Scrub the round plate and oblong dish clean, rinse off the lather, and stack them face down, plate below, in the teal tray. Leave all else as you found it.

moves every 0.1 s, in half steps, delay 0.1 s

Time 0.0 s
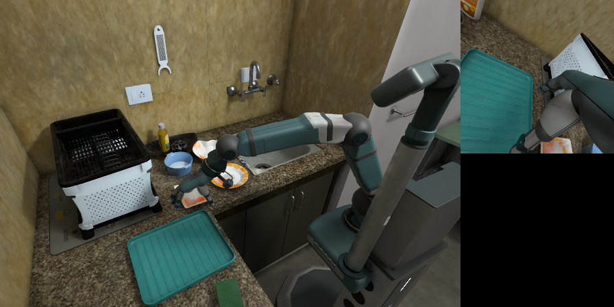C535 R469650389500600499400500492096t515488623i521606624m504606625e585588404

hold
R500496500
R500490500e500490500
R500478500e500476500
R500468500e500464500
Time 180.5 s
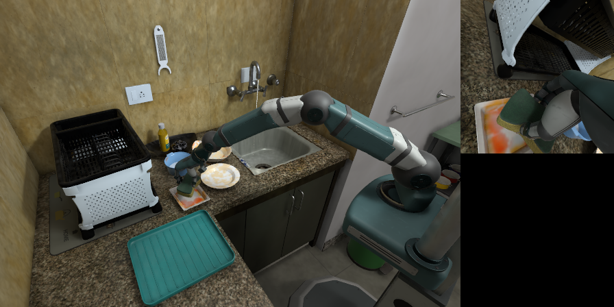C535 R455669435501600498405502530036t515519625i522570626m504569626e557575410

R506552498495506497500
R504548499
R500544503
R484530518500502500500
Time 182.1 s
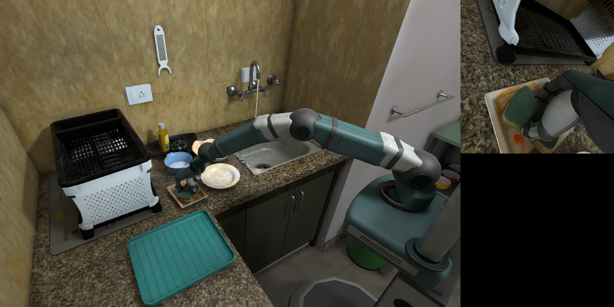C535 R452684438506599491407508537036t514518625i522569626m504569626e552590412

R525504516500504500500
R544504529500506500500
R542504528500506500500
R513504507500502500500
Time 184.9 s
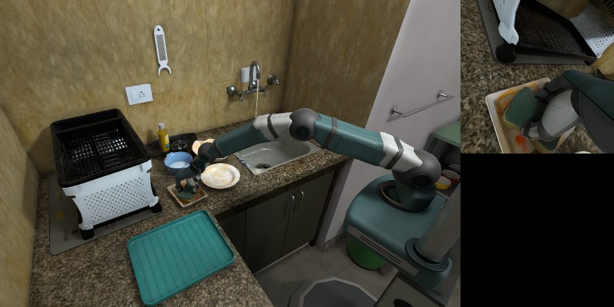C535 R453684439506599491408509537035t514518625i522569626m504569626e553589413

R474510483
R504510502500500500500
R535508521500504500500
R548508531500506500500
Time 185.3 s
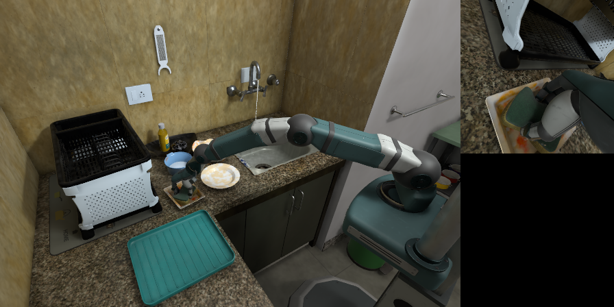C535 R450685437506599492407509536036t514518625i522569626m504569626e552592412

R533508520
R498506497
R470508478499496498500
R456508471500492500500
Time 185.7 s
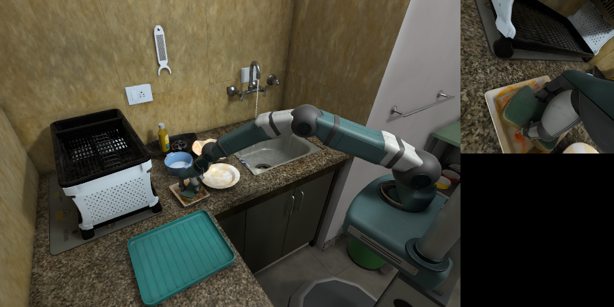C535 R455685440505599491408508539036t514518625i522569626m504569626e553587414

R471506479
R504506502500500500500
R533506522500504500500
R546506530499506498500
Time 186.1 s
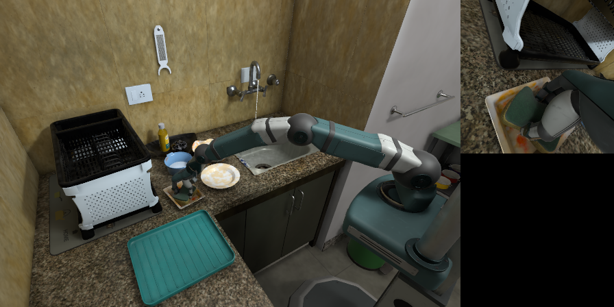C535 R450685437506600492407508536035t514518625i522569626m504569626e552592412

R533508520499504498500
R498508497500500500500
R468508479500496500500
R456506471500494500500
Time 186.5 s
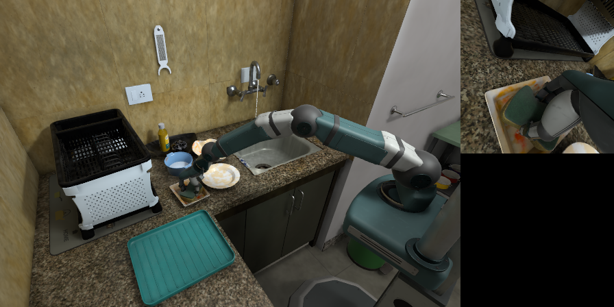C535 R455685440505599491408508539035t515518625i522569626m504569626e553587414

R471506479
R504508502
R533506520500504500500
R546506530499506498500
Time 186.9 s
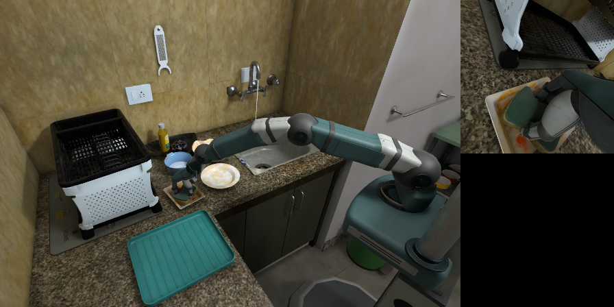C535 R450685437505600492407508536035t515518625i522569626m504569626e552592412

R532508521
R496508498500498500500
R470506478500494500500
R456506471500494500500
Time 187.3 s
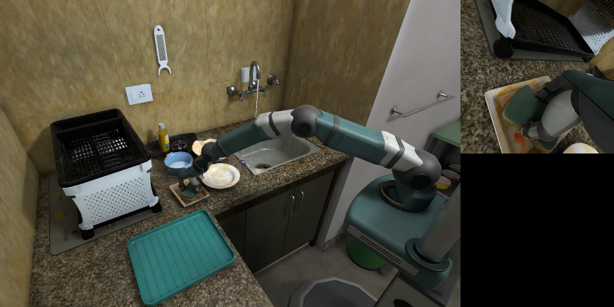C535 R455685440505599491408508538036t515518625i522569626m504568626e553587413

R471508479
R505508503500500500500
R535506521500504500500
R546506530499506498500
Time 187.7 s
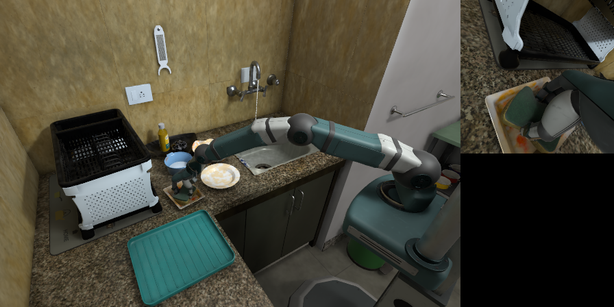C535 R450685437505600492407508536036t515518625i522569626m504569626e552592412

R532508521
R498508497500498500500
R470506478500494500500
R456506471499494498500
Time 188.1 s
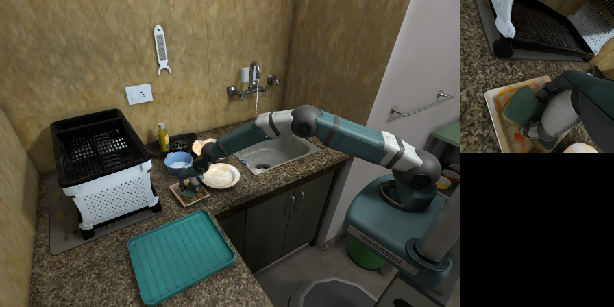C535 R455685440505600491408508538035t515518625i522569626m504568626e553587413

R470508481
R505508503500500500500
R535506521500504500500
R546506530500506500500
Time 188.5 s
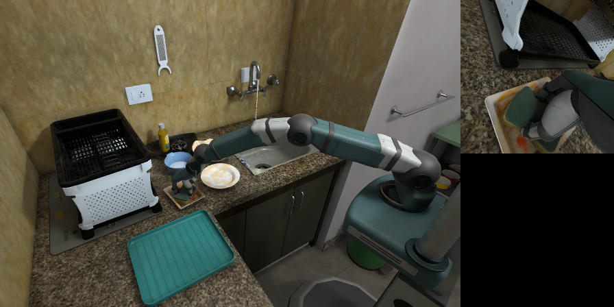C535 R450685437506599491407509536035t515518625i522569626m504568626e552592412

R532506521
R498506497500498500500
R478486485
R482442486
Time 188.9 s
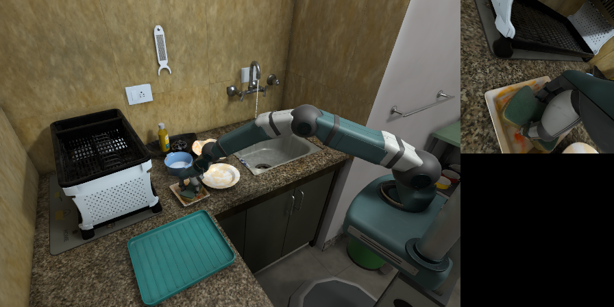C535 R455685440505599491408508538036t515518625i522569626m504568626e553587414

R493422495
R500444500
hold
hold
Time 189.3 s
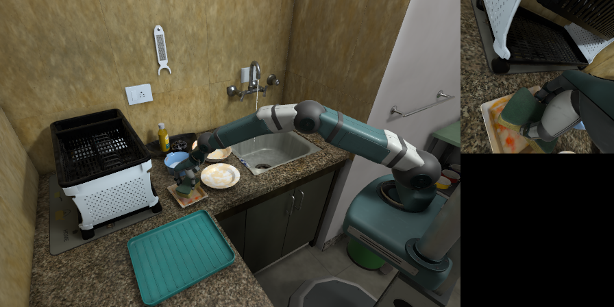C535 R453673439505599491408508538036t515518625i522569626m504569626e555582412

hold
hold
R522502485485516484500
R540510473474530470500
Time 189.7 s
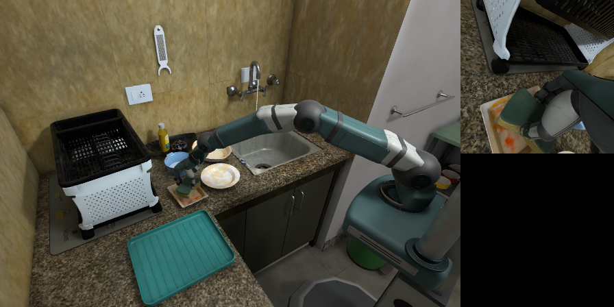C535 R453673439505599491408508538036t515518625i522569626m504569626e555582412

R537526476477528475500
R523544484488518484500
R509550493494508492500
R506548501
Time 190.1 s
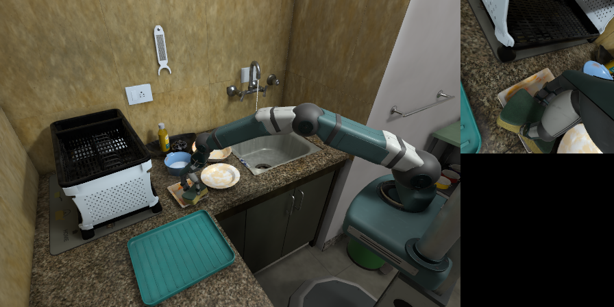C535 R460678433518595475419529550036t515518625i522569626m504569626e554585412

R518532514500504500500
R530518522
R511516507
R482516486500496500500
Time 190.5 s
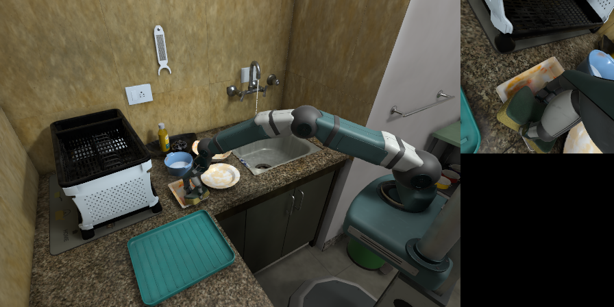C535 R463683435518595474420530553036t516517625i522569626m504568625e554586413

R462514471500494500500
R461514470500494500500
R490514490
R522514515500502500500
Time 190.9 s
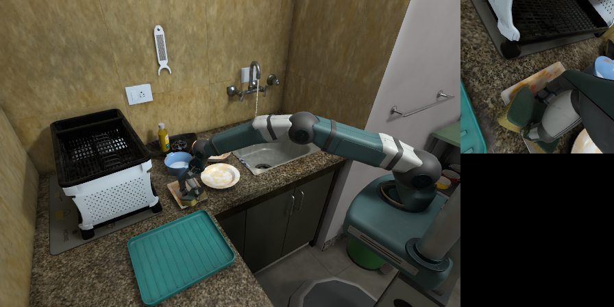C535 R457683431520594474419531550036t513516625i522568626m504566625e551592411

R542514531500506500500
R543514532500506500500
R515514509500502500500
R480514485500496500500
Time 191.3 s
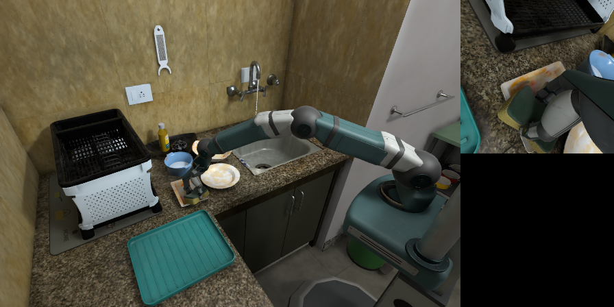C535 R463683435519595473420530552036t516517625i522569626m504567625e554586413

R462514471500492500500
R461514470
R490514490
R524514517500502500500
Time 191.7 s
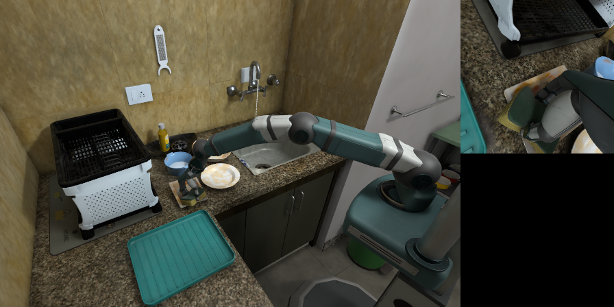C535 R457683431520594474419531550036t513516625i521568626m504566625e551593411

R544514529500506500500
R544514529500506500500
R515512509500502500500
R480512485500496500500
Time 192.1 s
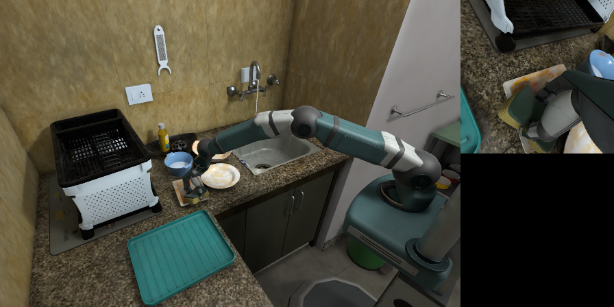C535 R463683435519595473421530553035t516518625i522569626m504567625e554586413

R461512473500492500500
R459514471
R489514493
R525514516500502500500
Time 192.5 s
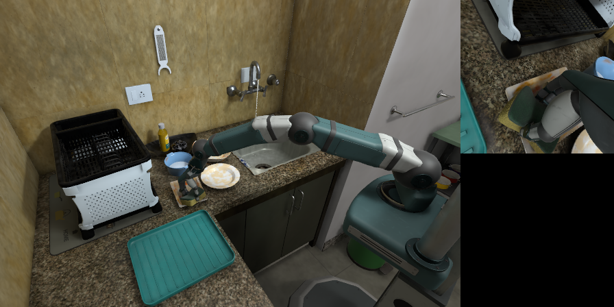C535 R457683431520594474419531550036t513516625i522568626m504566625e551593411

R544514529500506500500
R544512529500506500500
R515512509500502500500
R480512485500496500500
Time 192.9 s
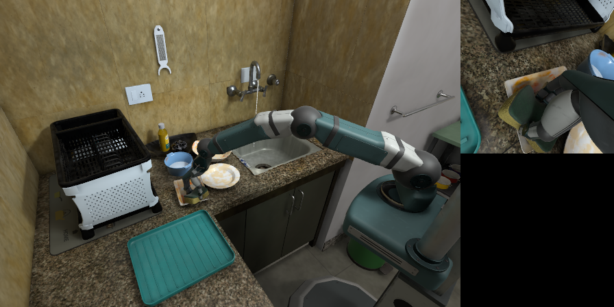C535 R463683435519595473421531553035t516518625i522569626m504567625e554586413

R461512473500492500500
R459512471
R489512493
R521514514501502502500
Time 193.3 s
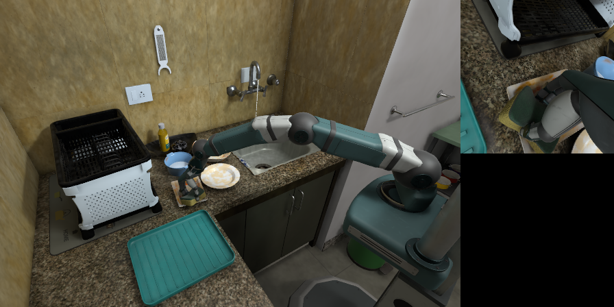C535 R457683431520594474419531550036t513517625i522569626m504567625e551593411

R526514517
R515512509500502500500
R505512503
hold
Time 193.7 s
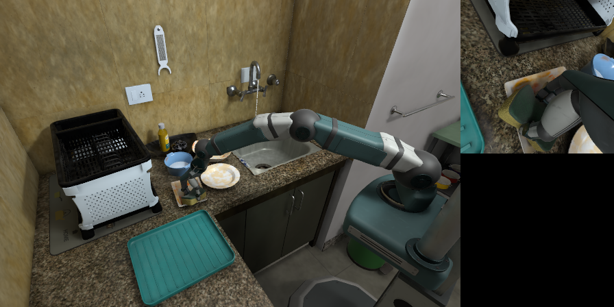C535 R460683433519595474420530551035t516518625i522569626m504567625e552589412

hold
R508512504
R522512515500502500500
R531510524500504500500
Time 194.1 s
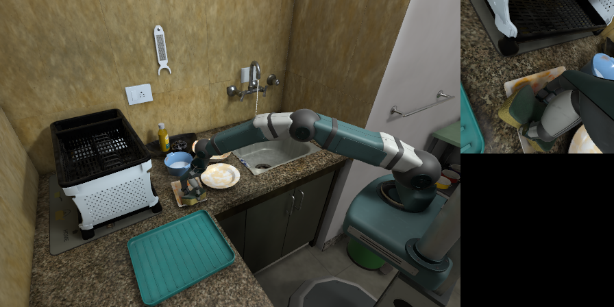C535 R460683433519595474420530551035t516518625i522569626m504568625e552589412

R512510509500500500500
R480510485500496500500
R461510473500494500500
R461510473500494500500
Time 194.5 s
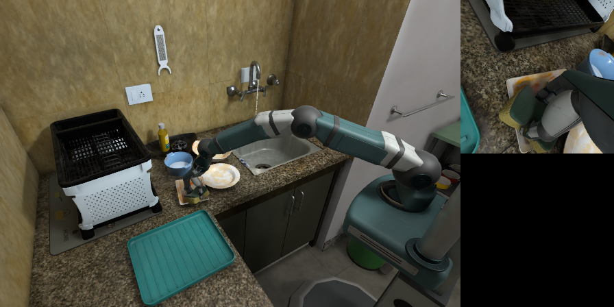C535 R461684434519595473420531552035t514518625i522569626m504568625e553588413

R489510493
R524510517501502502500
R544510529500506500500
R544510529500506500500
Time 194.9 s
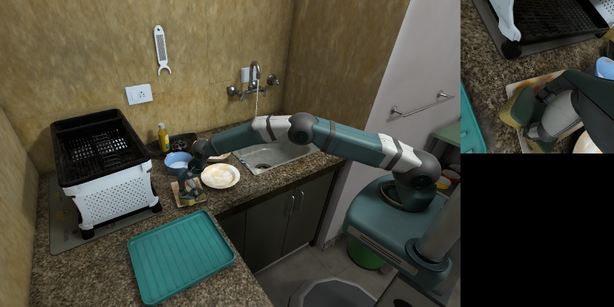C535 R459684432519595474419531551035t515518625i522569626m504568626e552590412

R512510509
R479510486500496500500
R461508473500492500500
R461508470500492500500
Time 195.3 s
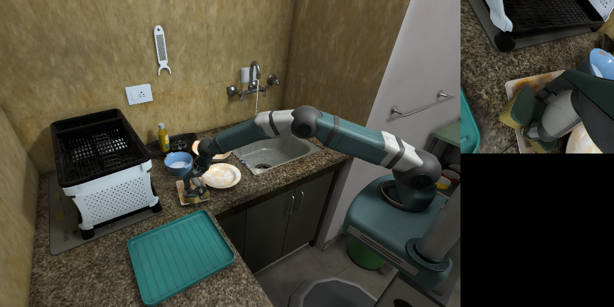C535 R461684434519594473420531552035t513518625i522569626m504568626e553588413

R491510492500498500500
R524510517501504502500
R542508531501506502500
R542508531500506500500
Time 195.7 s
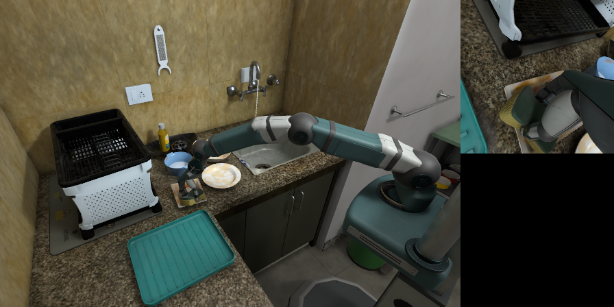C535 R459684432520594474419531551035t515518625i522569626m504568626e552591412

R512508509500502500500
R479508486500496500500
R461508473500492500500
R461508473
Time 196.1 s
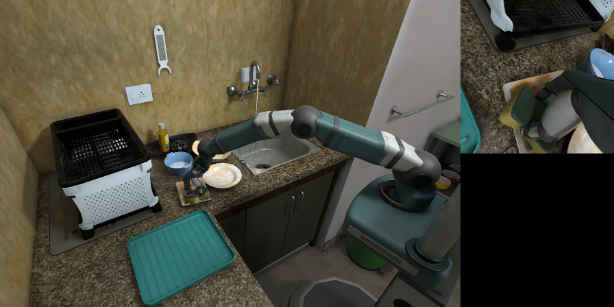C535 R461684434519594473420531552035t514518625i522569626m504568626e553588413

R489508493
R524508517501502502500
R543508532501506502500
R543506532500506500500
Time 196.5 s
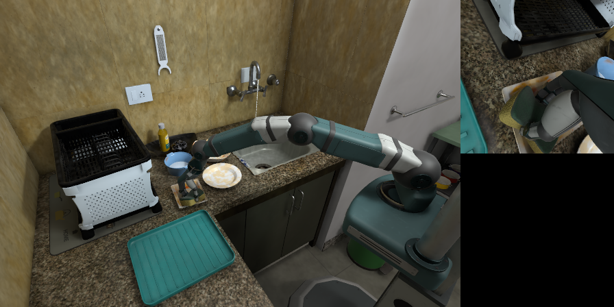C535 R459684432520595474419531551035t515518625i522569626m504568626e552591412

R512506509
R478506485500496500500
R459506471500492500500
R462508471
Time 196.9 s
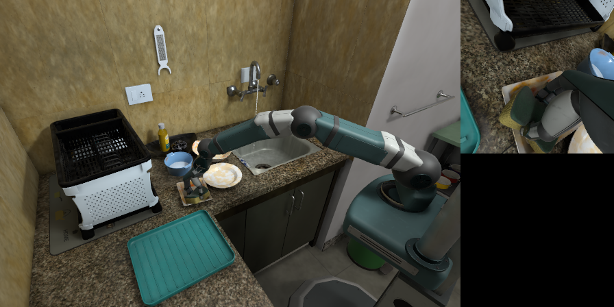C535 R461684434519595473420531552035t514518625i522569626m504568626e553588413

R492508493
R524506517500502500500
R542506531500506500500
R542506531500506500500
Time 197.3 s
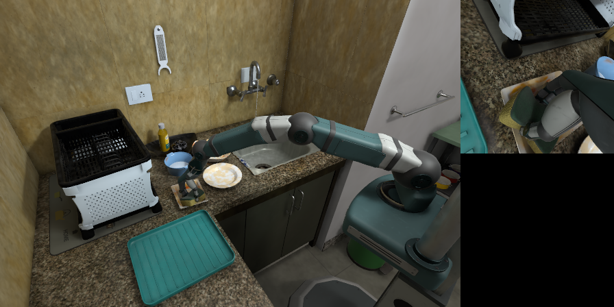C535 R459684432520594474419531551035t515518625i522568626m504567625e552590412

R512506509500502500500
R478506485500496500500
R459506471500492500500
R461506473
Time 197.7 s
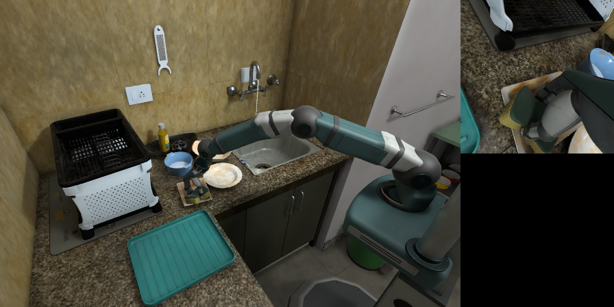C535 R461684434519594473420531552035t514518625i522569626m504568626e553588413

R491506495
R524506517500502500500
R544506529500506500500
R542506531500506500500
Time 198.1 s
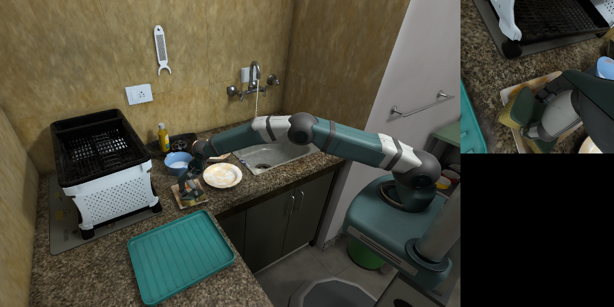C535 R459684432520594474419531551035t515518625i522568626m504567625e552591412

R512506509500502500500
R478506485500496500500
R459506471500492500500
R461506473
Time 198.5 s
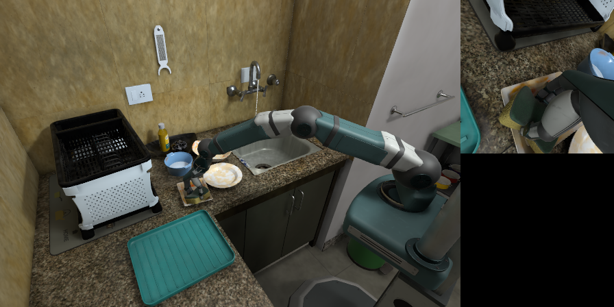C535 R461684434519594473420531552035t514518625i522569626m504568625e553588413

R491506495
R521500517500502500500
R524464517
R512430509
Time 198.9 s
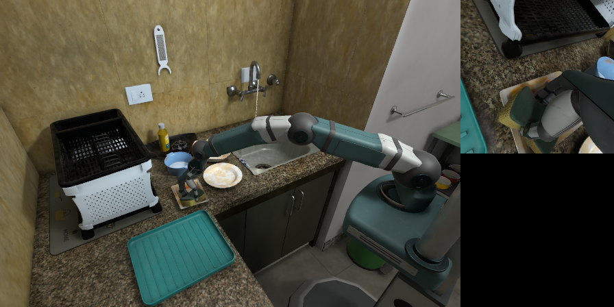C535 R459684432520594474419531550035t515518625i522569626m504568626e552591412

R502442503501500502500
R501476502
hold
hold
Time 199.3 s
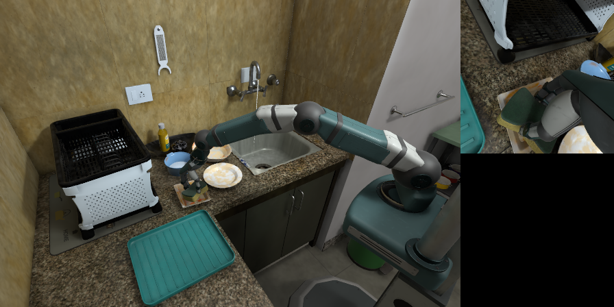C535 R460674433519595474419530551036t515518625i522569626m504569626e554583412

hold
hold
hold
hold
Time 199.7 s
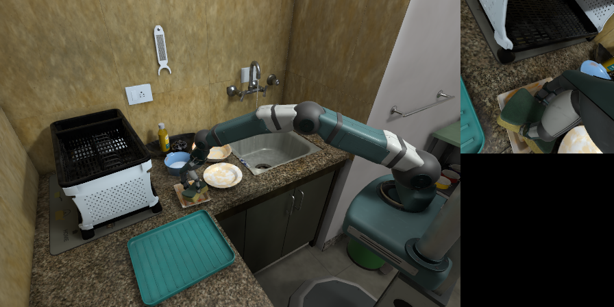C535 R460674433519595474420530551036t515518625i522569626m504569626e554583412

R507500509510472497500
R516500520522444495500
R520500525526430495500
R520502522525432493500
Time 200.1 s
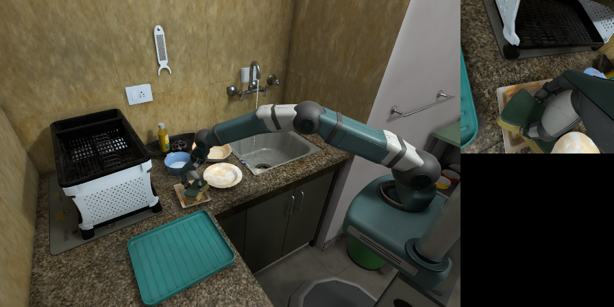C535 R462674436525596485411529536036t515518625i522569626m504569626e555583412

R518518519521442494500
R514536514516458495500
R509552508509476498500
R501552507
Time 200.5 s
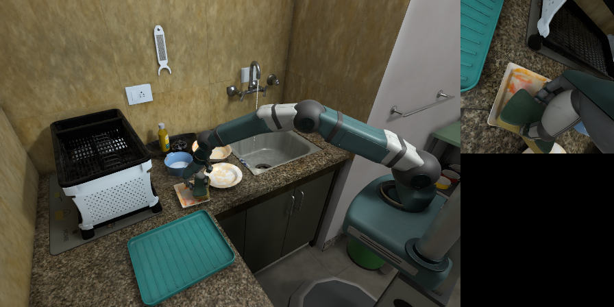C535 R466678441530595512405530502036t515518625i522569626m504569626e555583413

R492536522500502500500
R485522532
R496520511
R514518476500498500500
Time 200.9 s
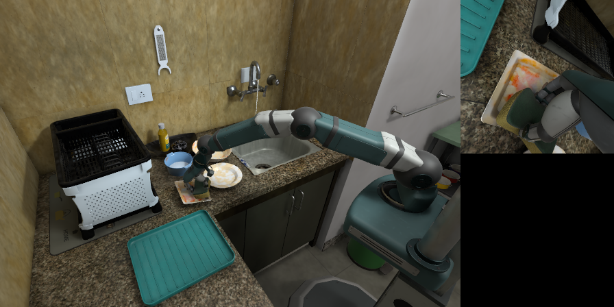C535 R465683444529594515405530500036t515515625i522565625m504568626e553590415

R525518455500494500500
R524516453
R508516484
R491516520499504498500
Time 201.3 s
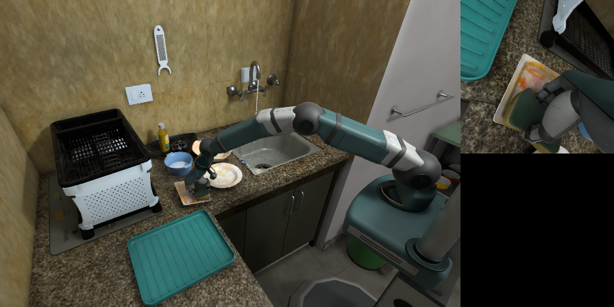C535 R468683439529595516404529497036t510516625i521566625m504568626e554583412

R479516542499508498500
R478516543
R494516512
R514516476501498502500
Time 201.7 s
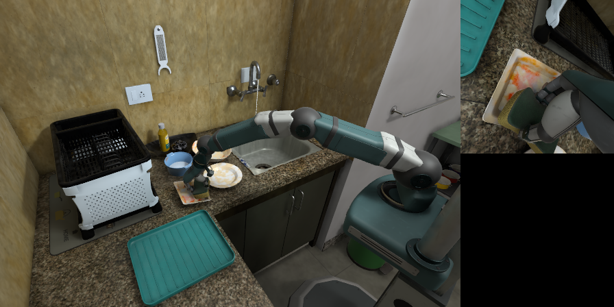C535 R465683444530594514405530500037t514513625i522564625m504568626e553590415

R524516453501496502500
R522514454500496500500
R506514485
R491514520499504498500
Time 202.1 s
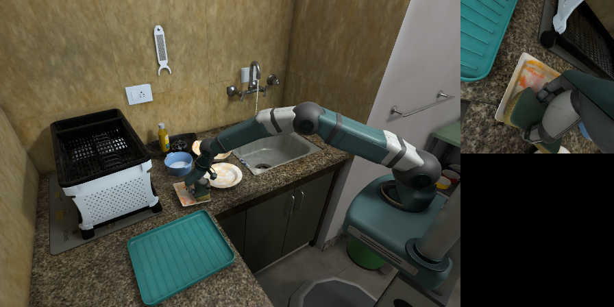C535 R468683439528595515404529497037t510515625i521566626m504568626e554583412

R479514542499508498500
R478514543
R493514513
R514512476500498500500
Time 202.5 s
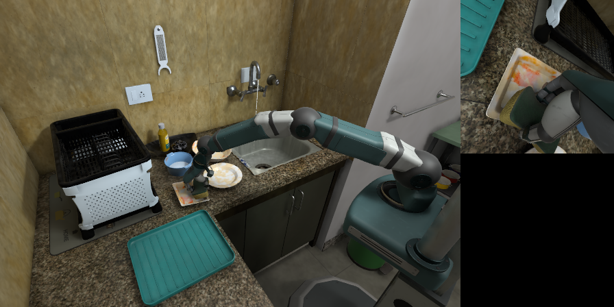C535 R465684444530594514405530500038t514513625i522566626m504568626e553590415

R525512455500496500500
R524512453500496500500
R507512487
R489512521500504500500
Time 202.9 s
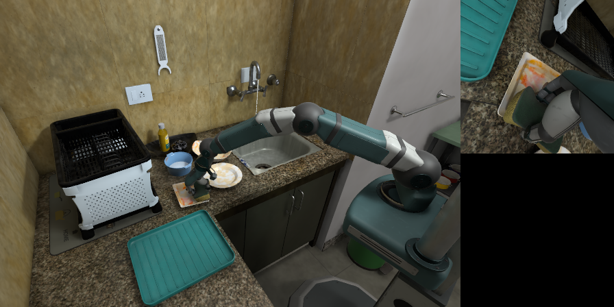C535 R468684438529595515404530497037t511516625i521567626m504568626e554583412

R478512543499508498500
R476510544
R494510512500502500500
R514510476500498500500
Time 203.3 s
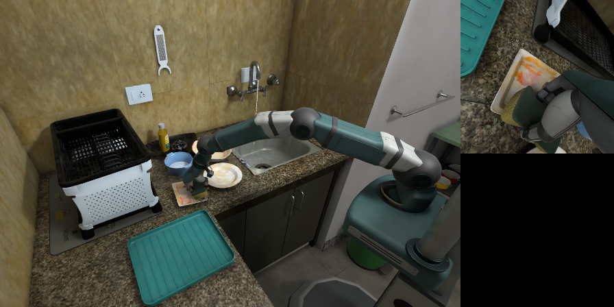C535 R464684444530594514405530500037t514515625i522567626m504568626e553590415

R525510455500496500500
R525510455500496500500
R509510488500500500500
R492510519499504498500
